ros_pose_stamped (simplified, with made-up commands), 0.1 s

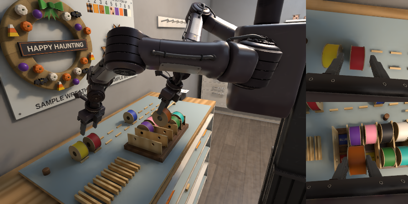R 397 79 209, 42 -1 -91, 0 -100 1, 40. L 686 262 130, 42 0 -91, 0 -100 0, 60. Base. Camera 72 709 527, 47 -80 -37, -87 -50 -3
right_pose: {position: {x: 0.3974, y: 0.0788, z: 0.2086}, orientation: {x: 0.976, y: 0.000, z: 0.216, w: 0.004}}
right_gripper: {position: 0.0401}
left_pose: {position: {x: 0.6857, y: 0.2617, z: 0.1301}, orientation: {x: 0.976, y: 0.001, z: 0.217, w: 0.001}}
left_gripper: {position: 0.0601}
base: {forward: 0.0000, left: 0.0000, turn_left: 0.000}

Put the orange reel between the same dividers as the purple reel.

right_pose: {position: {x: 0.3947, y: 0.0834, z: 0.2000}, orientation: {x: 0.976, y: 0.000, z: 0.216, w: 0.002}}
right_gripper: {position: 0.0304}
left_pose: {position: {x: 0.6854, y: 0.2614, z: 0.1303}, orientation: {x: 0.976, y: 0.001, z: 0.217, w: 0.001}}
